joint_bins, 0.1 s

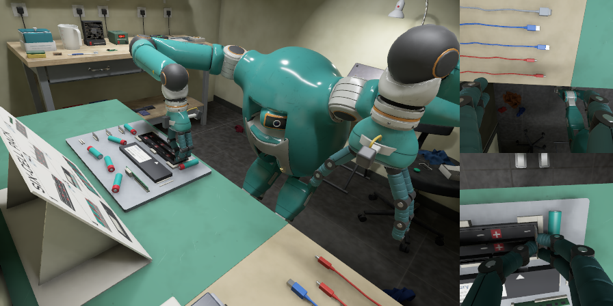R joints 112 61 -73 117 96 -83 -8, 441 -82 863, 0 11 -99, 0 99 11, 0, tips 0 -7 145, 12 8 146, -12 8 146. L joints 153 103 -105 100 -69 104 -63, 441 419 1037, 0 0 -100, 0 -100 0, 126, tips 0 75 145, 12 -74 147, -12 -74 147. Torso joints 370. Base. Camera 855 503 1324, -63 -58 -52, -72 69 10

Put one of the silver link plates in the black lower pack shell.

127 128 128 128 127 128 128 0 128 128 128 128 128 128 128 128 128 128 128 128 128 128 128 128 255 128 128 128 128 128 128 128 128 128 128 128 128 128
